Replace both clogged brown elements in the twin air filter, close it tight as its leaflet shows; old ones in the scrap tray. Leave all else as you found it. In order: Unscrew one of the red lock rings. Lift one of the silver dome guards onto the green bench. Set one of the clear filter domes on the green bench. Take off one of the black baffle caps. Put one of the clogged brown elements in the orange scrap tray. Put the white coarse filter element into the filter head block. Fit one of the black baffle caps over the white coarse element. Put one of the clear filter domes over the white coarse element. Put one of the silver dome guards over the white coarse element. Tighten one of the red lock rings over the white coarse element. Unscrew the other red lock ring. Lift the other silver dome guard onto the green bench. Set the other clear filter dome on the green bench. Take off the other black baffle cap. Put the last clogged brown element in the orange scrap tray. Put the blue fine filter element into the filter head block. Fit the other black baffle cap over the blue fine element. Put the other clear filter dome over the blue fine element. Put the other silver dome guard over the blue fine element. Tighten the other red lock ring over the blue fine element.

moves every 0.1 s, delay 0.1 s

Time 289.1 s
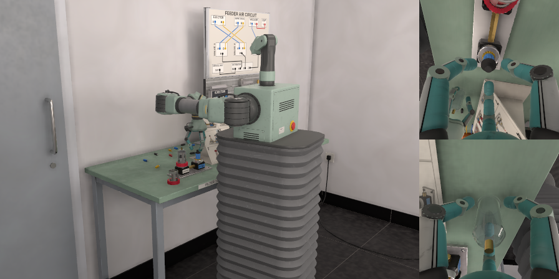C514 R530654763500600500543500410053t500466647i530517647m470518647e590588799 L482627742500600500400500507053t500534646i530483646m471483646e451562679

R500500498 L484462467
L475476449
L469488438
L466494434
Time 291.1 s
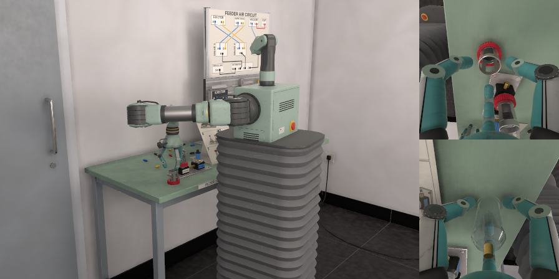C514 R530655763500600500543500410047t500468647i527515647m473516647e590588799 L455638692500600500400500507057t500537646i532481646m468481646e431568627

Rt500505500i494497500m505497500
Rt500505500i494497500m505497500
Rt500505500i494497500m505497500
Rt500501500i499499499m505497500
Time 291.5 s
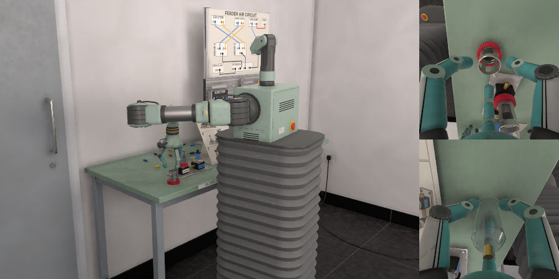C514 R530655763500600500543500410034t500474647i521513648m479513647e590588799 L455638692500600500400500507057t500537646i532481646m468481646e431568627

Rt500504498i494496497m505497498
Rt500509496i488493494m511494494
Rt500511496i486492494m511493494
hold
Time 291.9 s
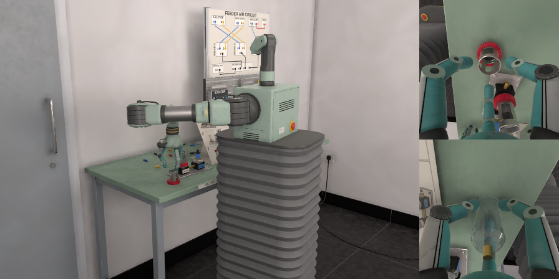C514 R530655763500600500543500410032t500475646i521512647m480512646e590588799 L455638692500600500400500507057t500537646i532481646m468481646e431568627

hold
R500491499m511494495 L501505499
R500483499 L501511500
R497469497 L501517500
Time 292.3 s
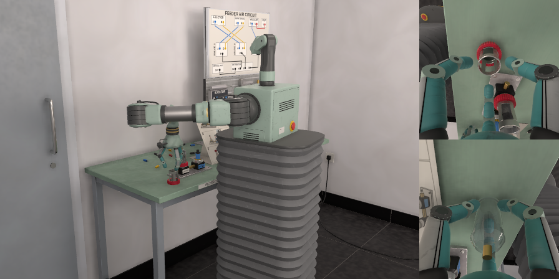C514 R530654763500600500543500410032t500475646i520512647m480512646e590588799 L455639692500600500400500507057t500537646i532481646m468481646e431568627

R491460494 L501518500
R475458488e464484504 L501514499
R460462481
R448467476
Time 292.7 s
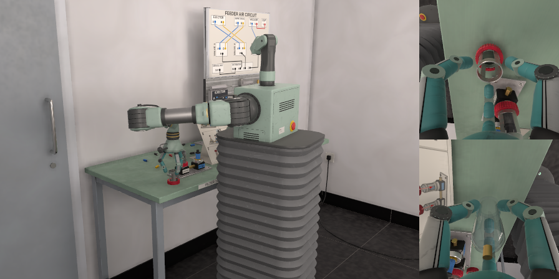C514 R524641760500600500543500410032t500475646i520512647m480512646e581582801 L456645693500600500400500507057t500537646i532481646m468481646e431572628

R443469473
R442470472
R442469472
R442470472
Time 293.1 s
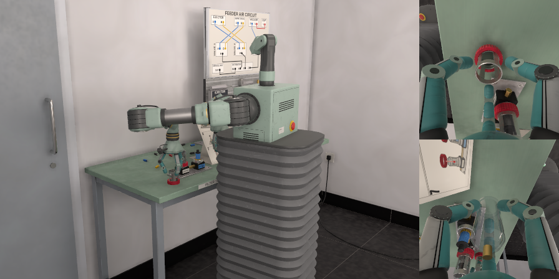C514 R508633753500600500543500410032t500475646i520512647m480512646e564578799 L455645693500600500400500507057t500537646i532481646m468481646e431572628

R443471473
R446476474
R452484476e451492475
R465497483e467505481
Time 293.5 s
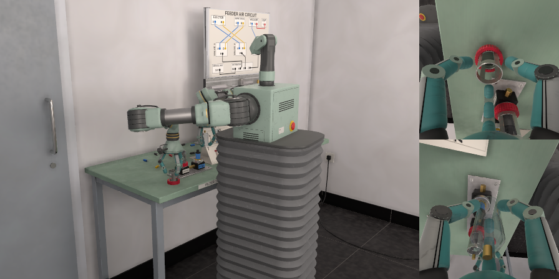C514 R487624744500600500543500410032t500475646i520512647m480512646e539569791 L455645692500600500400500507057t500537646i532481646m468481646e431572628

R480507490
R492509496
hold
hold
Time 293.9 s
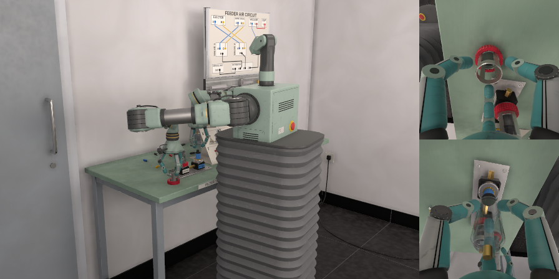C514 R482626742500600500543500410032t500475646i520512647m480512646e535572788 L455645692500600500400500507057t500537646i532481646m468481646e431572628

Lt500496500i498502500m503502500
Li497502500m504502500
Ri489492495 Lt500495500m504502500
Lt500496500i497502500m504502500
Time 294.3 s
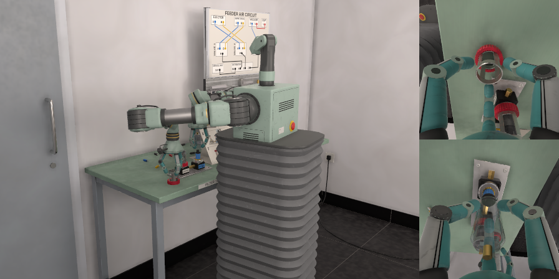C514 R482627742500600500543500410032t500475646i520512647m480512646e535572788 L455645692500600500400500507050t500532646i529483646m471483646e431572628

Lt500496500i497502500m503502500
Lt500496500i497502500m503502500
Lt500496500i497502500m503502500
Lt500496500i497502500m503502500
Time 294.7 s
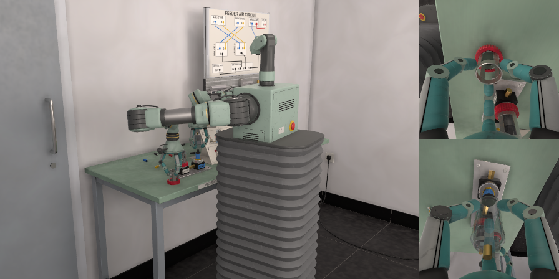C514 R482627742500600500543500410032t500475646i520512647m480512646e535572788 L455645692500600500400500507042t500527646i526485646m475485646e431572628

Lt500496500i497502500m503502500
Lt500499500i500500501m500501500
Lt500490496i487507495m513508495
Lt500479490i474515486m526515486
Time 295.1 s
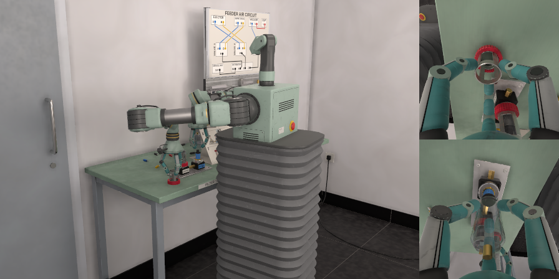C514 R482627742500600500543500410032t500475646i520512647m480512646e535572788 L455645692500600500400500507038t500526647i524486646m476486646e431572628

Lt500472485i466519478m534520477
Li468519479m533519478
Lt500474486
hold
